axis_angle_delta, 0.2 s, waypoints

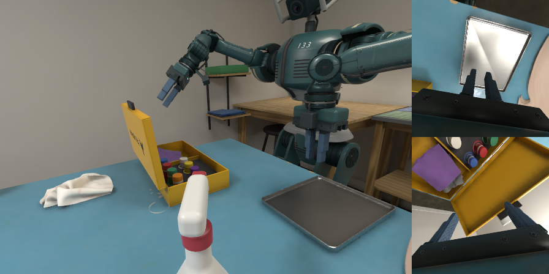R 622 -59 258, 67 3 -74, 33 88 33, 101. L 350 325 126, 0 1 -100, -5 100 1, 20. Base. Camera 792 669 338, -38 -88 -29, -91 41 -6

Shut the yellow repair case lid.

right position: 2.8 2.1 1.2; rotation: -0.58 -0.64 0.51 15.9
left position: 0.0 0.0 0.0
base: -0.1 0.0 0.0
